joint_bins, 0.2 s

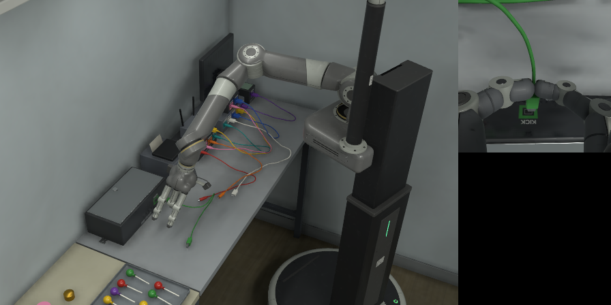R joints -20 85 65 91 -119 73 -19, 377 556 68, 17 13 -98, -40 91 5, 0, tips 0 -13 158, 30 108 169, 0 9 160, -30 108 170. Torso joints 897. Base. Camera -971 1521 1523, 60 -54 -60, -66 -75 1

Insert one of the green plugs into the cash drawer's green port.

126 134 125 119 129 124 129 1 128 128 128 128 128 128 128 128 128 128 128 128 128 128 128 128
